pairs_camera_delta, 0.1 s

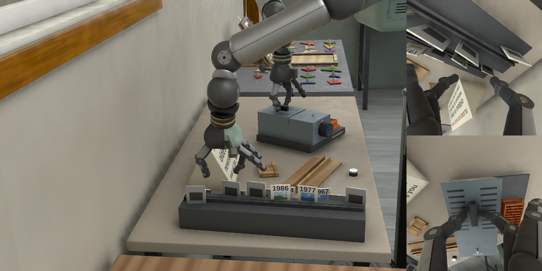R 266 -104 1946, 5 93 35, 66 -30 69, 27, tips 0 -23 145, 23 99 132, 0 21 147, -23 103 129. L 47 88 1458, 0 81 58, -98 11 -15, 59, tips 0 39 145, 23 -102 129, 0 -37 146, -23 -102 129. Base. Camera 702, -6 -94 -34

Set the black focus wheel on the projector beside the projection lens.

R: position x=+0 y=+0 z=+0 grip=+1 thumb thumb_x=+0 thumb_y=+0 thumb_z=+0 index index_x=+0 index_y=+3 index_z=-2 middle middle_x=+0 middle_y=+0 middle_z=+0 ring ring_x=+0 ring_y=+0 ring_z=+0 | L: position x=+4 y=-1 z=+9 rotation rx=-1.2 ry=-2.1 rz=-1.3 grip=+1 thumb thumb_x=+0 thumb_y=+0 thumb_z=+0 index index_x=+0 index_y=+0 index_z=+0 middle middle_x=+0 middle_y=+0 middle_z=+0 ring ring_x=+0 ring_y=+0 ring_z=+0 | base forward=+0 left=+0 turn_left=+0.0
